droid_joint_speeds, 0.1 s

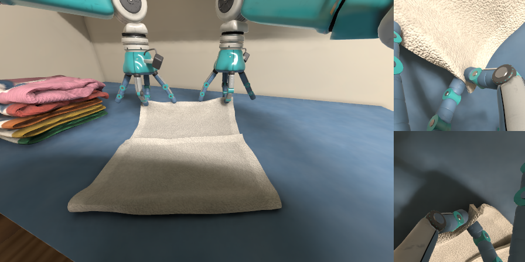R joints 80 10 -46 49 60 -101 -141, 568 -37 61, -1 0 -100, -99 -13 1, 1, tips 0 4 120, 85 0 118, 0 19 121, -75 0 122. L joints 81 46 -73 82 -90 86 -120, 532 195 57, -2 -1 -100, -99 -13 2, 1, tips 0 15 121, 79 0 121, 0 1 123, -85 0 117. Torso joints 372. Base. Head 6 31. Camera 167 9 185, 85 9 -52, 10 -99 0

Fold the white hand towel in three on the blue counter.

[-0.14, 0.22, 0.07, 0.78, 0.04, -0.28, 0.41, 1.00, 0.000, 0.000, 0.000, 0.000, 0.000, 0.000, 0.000, 0.000, 0.000, 0.000, 0.000, 0.000, 0.07, 0.19, 0.05, 0.47, 0.02, 0.09, 0.30, 1.00, 0.000, 0.000, 0.000, 0.000, 0.000, 0.000, 0.000, 0.000, 0.000, 0.000, 0.000, 0.000, 0.000, 0.000, 0.000, 0.00, 0.00, 0.00]
